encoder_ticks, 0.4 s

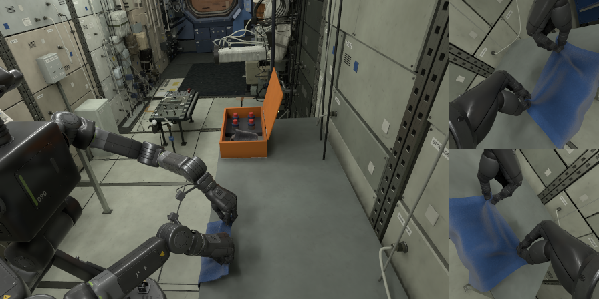R joints 72 31 -83 85 49 -48 32, 596 -78 75, 13 0 -99, 85 51 11, 0, tips 14 37 125, 23 42 122, 8 49 127, -10 43 56, -22 42 51. L joints 51 21 -49 84 35 -64 14, 597 73 74, 13 1 -99, -86 49 -11, 1, tips 15 -34 125, 23 -49 125, 5 -50 126, -10 -43 56, -22 -42 51. Torso joints 319. Base. Camera 690 -564 797, -10 83 -55, 99 8 -7
2867,2399,1102,3011,2601,1505,2412,0,14,37,125,23,42,122,8,49,127,-10,43,56,-22,42,51,2627,2291,1491,3008,2446,1320,2206,1,15,-34,125,23,-49,125,5,-50,126,-10,-43,56,-22,-42,51,319,0,0,2048

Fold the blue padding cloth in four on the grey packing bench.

2864,2338,1109,2867,2605,1578,2346,0,18,62,114,20,37,121,5,36,119,-11,42,56,-22,42,51,2658,2244,1492,2869,2436,1420,2150,0,18,-61,115,20,-38,121,5,-36,119,-10,-43,56,-21,-41,51,319,0,0,2048
